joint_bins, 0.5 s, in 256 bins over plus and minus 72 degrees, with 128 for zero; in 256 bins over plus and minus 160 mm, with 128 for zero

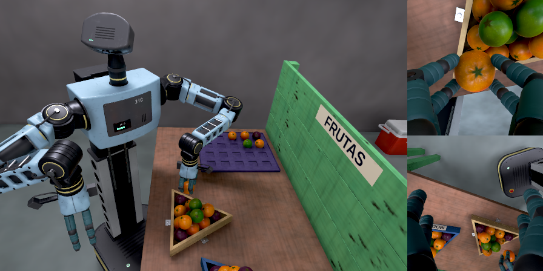R joints 65 69 -42 116 93 -115 -119, 402 -318 324, 0 0 -100, -96 29 0, 112, tips 19 -66 131, 19 66 131, -19 66 131, -19 -66 131. L joints 74 40 -87 121 -104 90 26, 366 95 151, -1 1 -100, 58 -82 -2, 35, tips 19 26 131, 19 -26 131, -19 -26 131, -19 26 131. Torso joints 753. Base. Camera 891 -398 928, -56 59 -58, 68 73 8

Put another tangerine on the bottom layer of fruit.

128 128 128 128 128 128 128 255 128 128 128 128 128 128 128 128 128 128 128 128 121 123 121 120 118 120 127 46 128 128 128 128 128 128 128 128 128 128 128 128 128 128 128 128
